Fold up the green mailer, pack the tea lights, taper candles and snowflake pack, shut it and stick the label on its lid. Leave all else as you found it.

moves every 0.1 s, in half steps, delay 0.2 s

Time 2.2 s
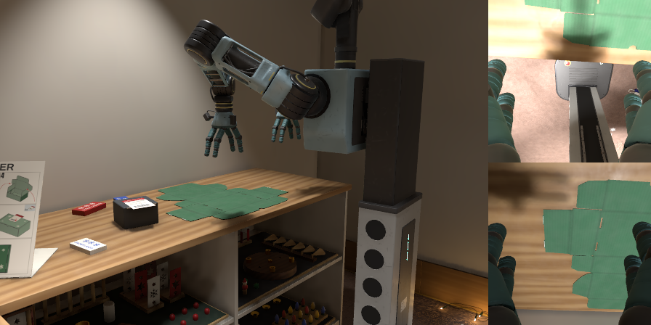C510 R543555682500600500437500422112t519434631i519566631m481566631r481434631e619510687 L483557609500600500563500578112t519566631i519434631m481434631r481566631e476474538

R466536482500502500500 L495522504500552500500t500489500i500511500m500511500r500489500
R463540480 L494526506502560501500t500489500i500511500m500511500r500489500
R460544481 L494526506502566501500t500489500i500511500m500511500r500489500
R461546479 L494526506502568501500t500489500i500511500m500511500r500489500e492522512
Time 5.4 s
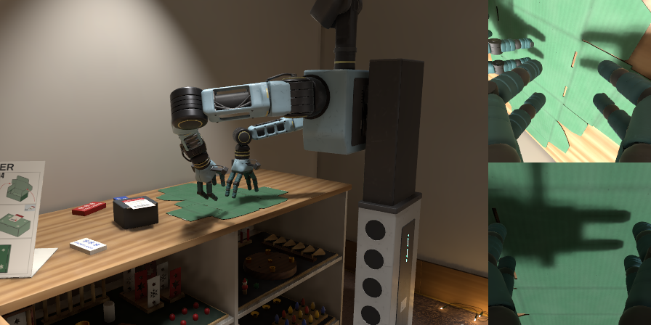C510 R498606662500600501433501426112t519434631i519566631m481566631r481434631e572532672 L474595621527580554460560431050t519533631i519467631m481467631r481533631e466517522

hold
hold
hold
hold
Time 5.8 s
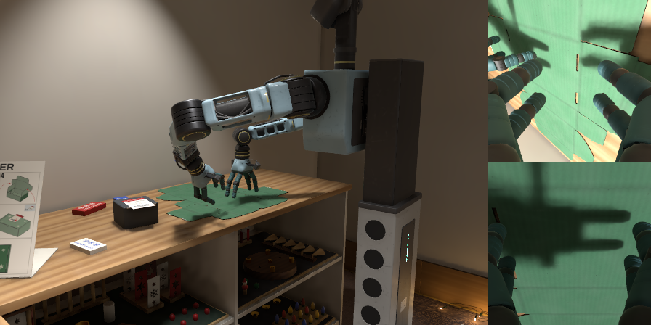C510 R498606663500600501433501426112t519434631i519566631m481566631r481434631e572532672 L473597622536575556447565446050t519533631i519467631m481467631r481533631e467524522

hold
L503498499
R504498498
L504496501
hold
L503498499
hold
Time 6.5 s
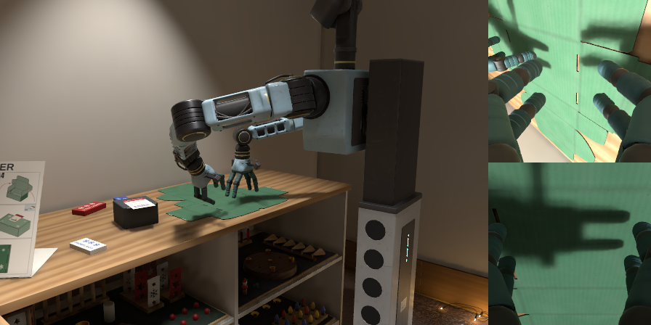C510 R498606662500600501433501426112t519434631i519566631m481566631r481434631e572532672 L473597622536575556447565446050t519533631i519467631m481467631r481533631e467524522

hold
R503500499
R504504501
R504508501
R504512501 L503498499
R504512501
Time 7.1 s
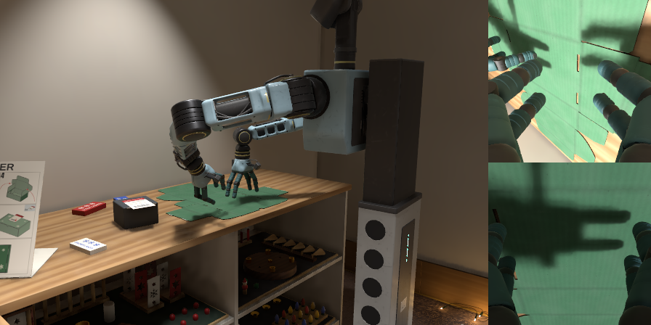C510 R498606662500600501433501426112t519434631i519566631m481566631r481434631e572532672 L473597622536575556447565446050t519533631i519467631m481467631r481533631e467524522

R504512501
R504512501
R504512501
R504512501
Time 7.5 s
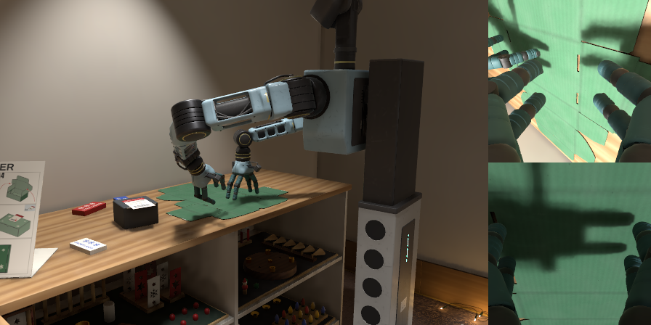C510 R499608663500600501433501426112t519434631i519566631m481566631r481434631e572533672 L473597622536575556447565446050t519533631i519467631m481467631r481533631e467524522

R504512501500502500500
R503512499
R503510499
R503510499
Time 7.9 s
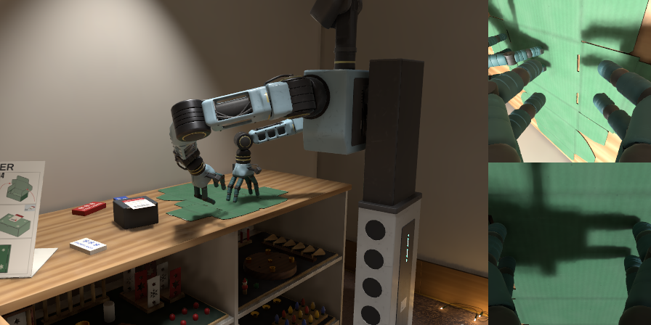C510 R499611663500600501433501426112t519434631i519566631m481566631r481434631e572534672 L473597622536575556447565446050t519533631i519467631m481467631r481533631e467524522

R503510499
R503510499
R503510499
R503510499
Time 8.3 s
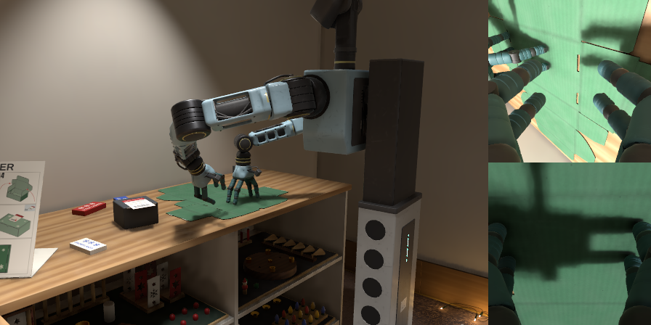C510 R499613663500600501432501426112t519434631i519566631m481566631r481434631e572535671 L473597622536575556447565446050t519533631i519467631m481467631r481533631e467524522

R503498499
hold
hold
hold
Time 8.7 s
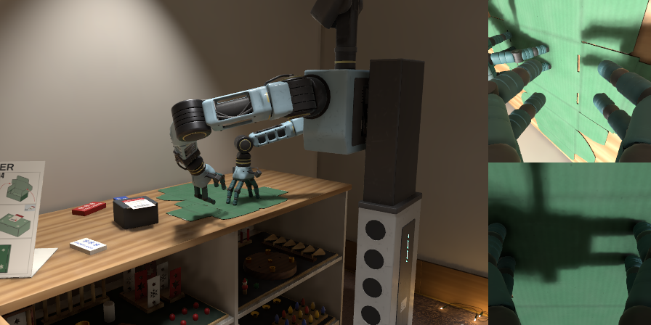C510 R499613663500600501432500427112t519434631i519566631m481566631r481434631e572536671 L473597622536575556447565446050t519533631i519467631m481467631r481533631e467524523

hold
hold
R504504498
R509508494
R519512486497498501500 L503498499
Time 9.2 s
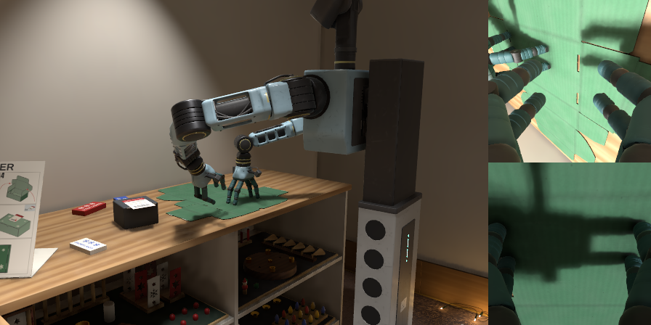C510 R499613663500600501432500427112t519434631i519566631m481566631r481434631e572535671 L473597622536575556447565446050t519533631i519467631m481467631r481533631e467524522

R532514478
R546514466
R559514458
R568514451i500498501
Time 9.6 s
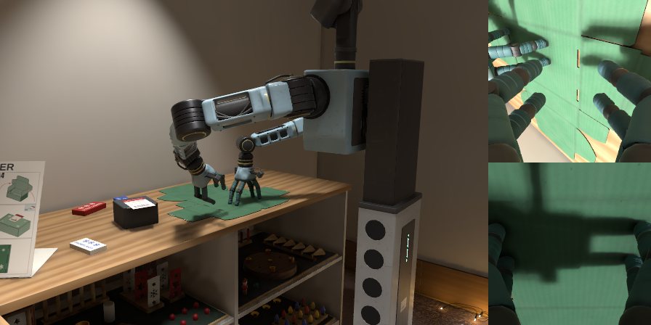C510 R502614661499600500433500426112t518433631i519567631m481567631r481433631e574536672 L473597621536575556447565446050t519533631i519467631m481467631r481533631e467524522

R573514448t501502501m500498501r500502501
R576512447
R577512445t501503501i500497501r500503501e542504516
R577512445m500497501
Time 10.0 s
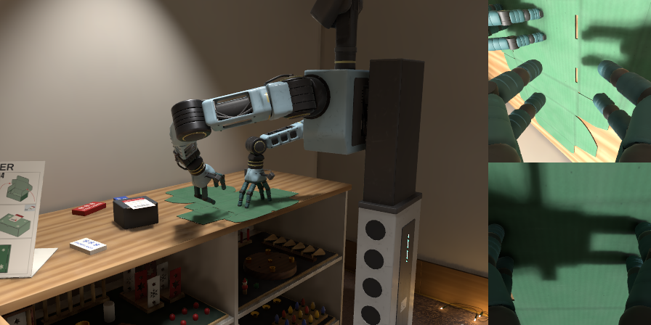C510 R512614653499600500433500426112t518432630i519568630m481567631r481432630e581537676 L473597622536575556447565446050t519533631i519467631m481467631r481533631e467524523

R575512444
R574512446498498499500t501504502i500496502r500503502 L503498499
R572512449i500495502m500496502r500504502
R563510455t502504502
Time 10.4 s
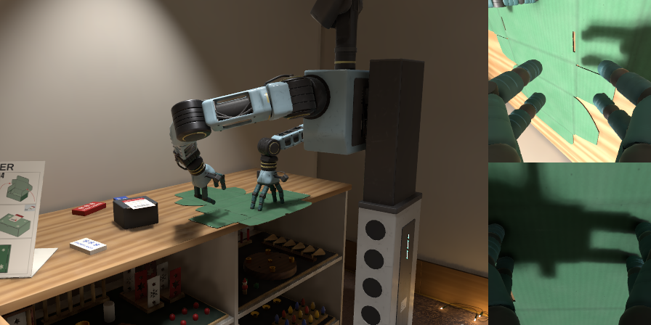C510 R524614644499600501433500426112t518433630i519568630m481568630r481433630e589537679 L473597622536575556447565446050t519533631i519467631m481467631r481533631e467524523

R553510463m500495502
R538508475
R524508485t501505502i500494503r500505502
R513506492
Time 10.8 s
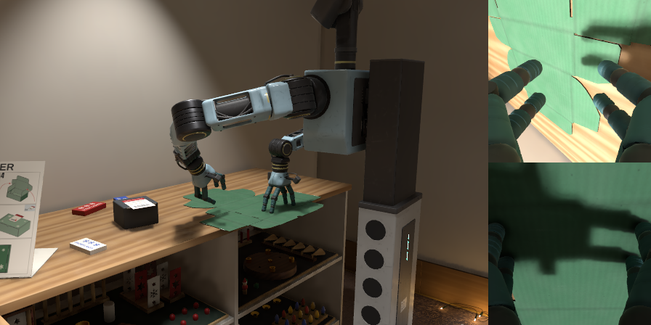C510 R534614637499600501434500425112t519433631i519567630m481567631r481433631e594538680 L473597621536575556447565446050t519533631i519467631m481467631r481533631e467524522

Rm500495502
R507508497m500495502
hold
Rt500503501i500495501m500495502r500505502
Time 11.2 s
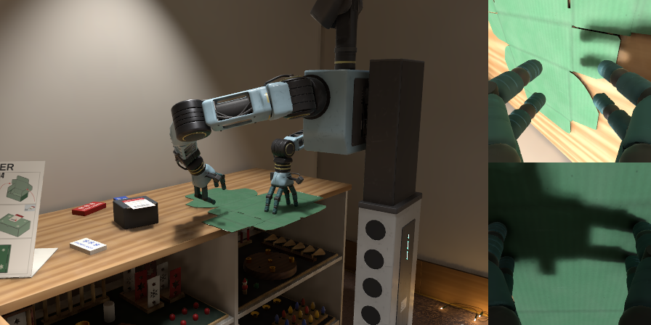C510 R535614636499600500434500425112t519434632i519566632m481567631r481433631e595538680 L473597622536575556447565446050t519533631i519467631m481467631r481533631e467524522

Rr500506502
R501508498498500499500 L498500499 B499499500
R497508498m500494502 L494500498 B497498499
R491508496t500503500 L489498498 B496497498
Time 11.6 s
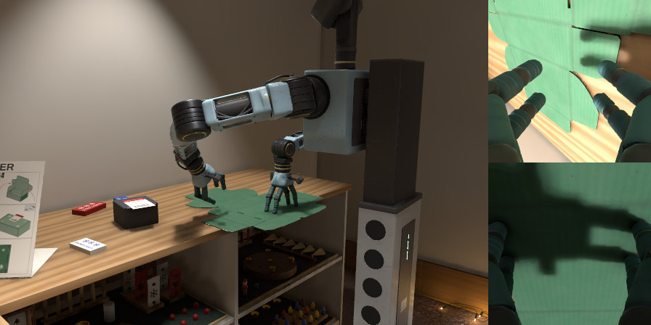C510 R536614636499600500434500425112t519434632i519565631m481567631r481433631e595538680 L473597622536575556447565446050t519533631i519467631m481467631r481533631e467524522

R486508496i500496501 L483498496500498500500 B494496497
R479508496498498499500t500502500 L476498496 B492494497
R473508497i500497501 L472498496 B491493497
R471508497r500506502 L468498493500498500500 B490492496
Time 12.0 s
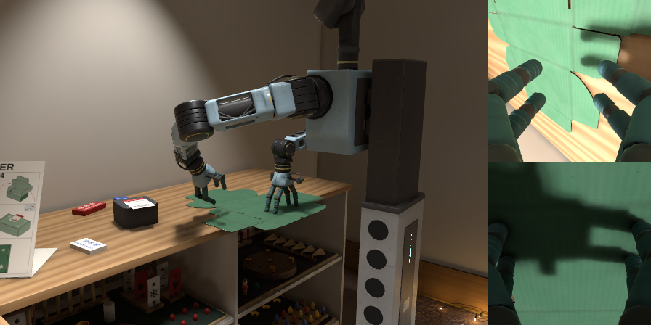C510 R536614636500600500433500426112t519435631i519565631m481567631r481434631e596538679 L474597622536575556447565446050t519533631i519467631m481467631r481533631e469524523

R466508497500498500500t500501501 L464500493 B488492495
R462508496 L462500492499498502500 B488491495
R462508496500498500500i500497501m500493502 L459498492499496502500 B488491495
R459508497497498501500t500500501 L458498494 B487491495
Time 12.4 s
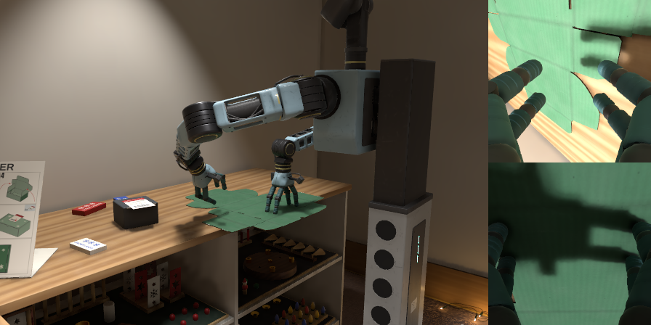C510 R536614636500600500433500425112t519436631i519565631m481567631r481434631e598539677 L474597622536575555447566446050t519533631i519467631m481467631r481533631e475525524

R459508497i500498501 L458498494 B487491495
R462508496498498499500t500499500m500493503 L459498492502498501500 B488491495
R463508497500498500500 L462500492 B489491496
R465508499500498500500 L464500493500496500500 B489492496
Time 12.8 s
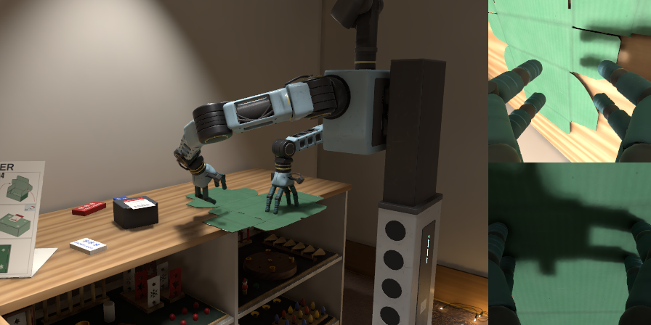C510 R536614636500600500433500426112t519435632i519565631m481566631r481434631e600540674 L474597622536575555447565446050t519533631i519467631m481467631r481533631e481526526

R468508498499498502500t500499499i500499501 L467498495 B490493496
R472508498 L473498494 B492494497
R478508497e479498488 L476500496 B494495498
R484508499 L482500498 B495497498
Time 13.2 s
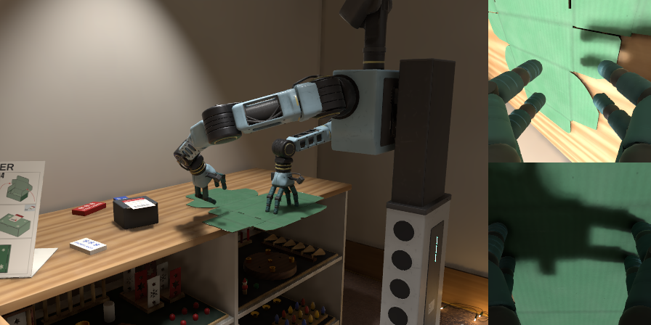C510 R536614636500600500433500425112t519435631i519565632m481566631r481434631e602540670 L474597621536575556447565446050t519533631i519467631m481467631r481533631e487527528

R488508500500498500500 L488500500 B497498498
Ri500501500m500495502
hold
Rt499500500i500501499
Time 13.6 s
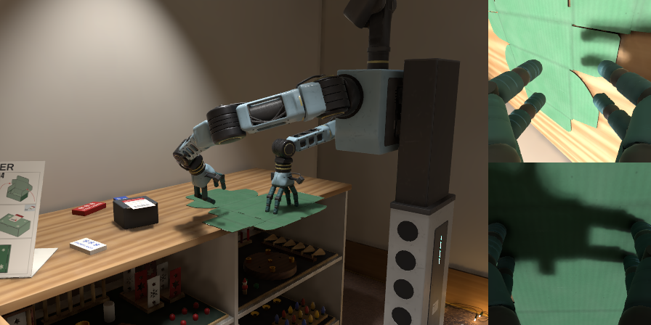C510 R536614636500600500434500425112t519434631i519565632m481565632r481433631e603539669 L473597621536575555447565446050t519533631i519467631m481467631r481533631e489527529

hold
Ri500502499m500496501
Ri500502499
Rm500497501
Ri500502499r500507503
hold
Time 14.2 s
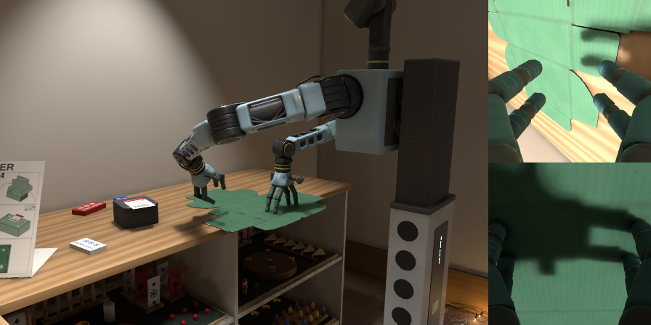C510 R536614636499600500434500425112t518433631i519566631m481565631r481433631e602539669 L473597622536575555447565446050t519533631i519467631m481467631r481533631e489527530

Ri500502499m500497501
Rm500498501r500508503
hold
Rt500501501
R502502501502500501500 L502502501
R502504501502500504500r500508503 L503508499
R503506499507500507500m500499500 L503512499500498500500
R504510498513500513500i500499500r500507502 L504514498
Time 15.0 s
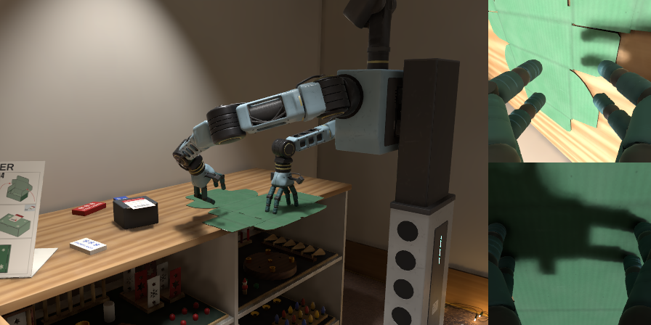C510 R536613636499600501433500425112t518434631i519567630m481565632r481434631e602539669 L473597622536575555447565446050t519533631i519467631m481467631r481533631e489527530

R506512499518500519500t500501500i500499501 L503510499
R507512497521500523500 L503506499
R506512499519500522500 L502508501
R504512498516500520500i500498501r500505501 L502516501
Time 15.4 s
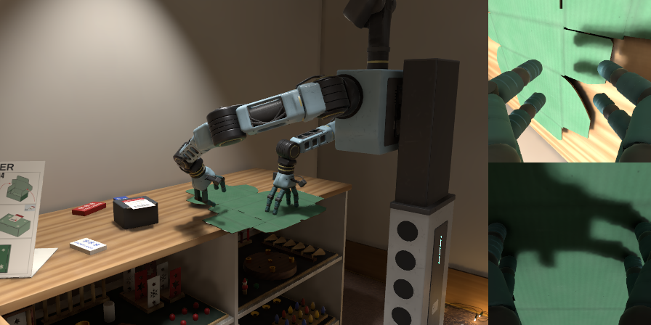C510 R536614635491599509433501426112t519434631i519567630m481566631r481435632e604539669 L473599621536575556447565446050t519533631i519467631m481467631r481533631e490528530

R501510498510500514500i500497501m500498501 L503524502
Rr500504501 L507532507
R502508501502500504500i500497501r500504502 L511532512
L515528517
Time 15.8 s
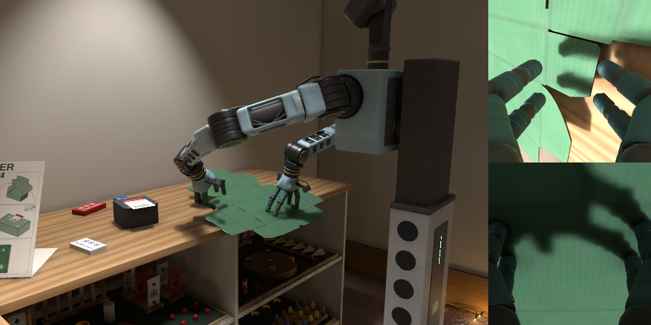C510 R536615635480596518433500426112t519434631i519567631m481566631r481435631e606540670 L474602621536575556447565446050t519533631i519467631m481467631r481533631e490530531

L518516519
Rr500504502 L520500520
Ri500497502 L518482519498498503500
L516466520497498505500
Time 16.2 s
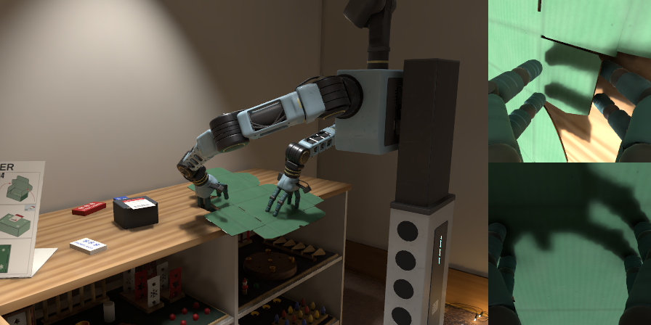C510 R536615635479596519433500426112t519434631i519567631m481566631r481435631e606541670 L476607624536575556447565446050t519533631i519467631m481467631r481533631e491533534

R501506503497500498500 L517456521492500509500e488460507
R499506502493500496500i500496501m500499501r500503501 L520454525486500514500
R498506503491500492500 L527460532481498518500
R499504504487500487500 L533470541475498524500t500499500
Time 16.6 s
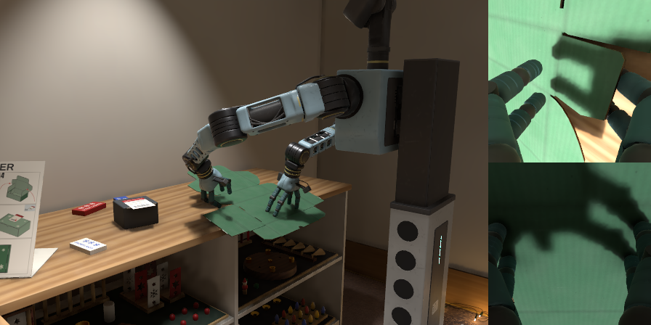C510 R536614635480596518433500426112t519434631i519566632m481566631r481435632e606541670 L479601628533578554445562444050t519534631i519467631m481467631r481533631e490529534

R498504506483500482500 L537482546471498526500
R498504506480500480500 L540496548470498528500
R497504505480500480500 L542506549472496527500t500498500
R498506503483500482500 L544516550477496523500e529476586
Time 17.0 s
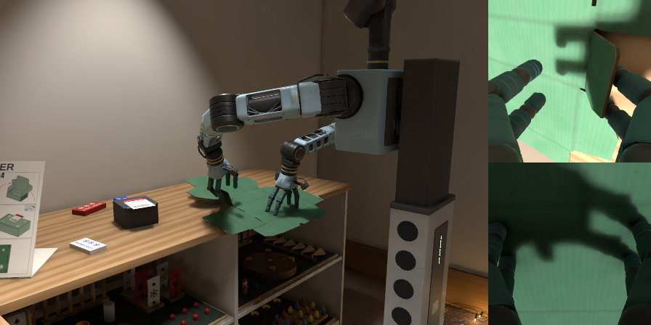C510 R536614635488599511433500426112t519434631i519565631m481566631r481435631e605540670 L484597634520589541438544435051t519534631i519467631m481467631r481533631e489520541

R498506503487500484500i500499500r500503501 L543522547482498520500t500497499
L541528544486498514500
R502508501494500494500t499500500i500499500m500499500 L537532539489500509500
Rt500499500r500502501 L533536534494500506500
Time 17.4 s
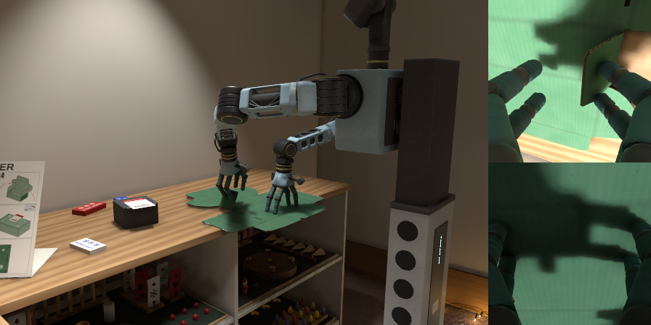C510 R536614636498600502433500425112t519434631i519565631m481566631r481435631e603539669 L490600643507596529435526429050t519533631i519467631m481467631r481533631e493516556

Ri500500501 L526534527497500505500
Rm500499500 L521530519
L512520510
L505506503
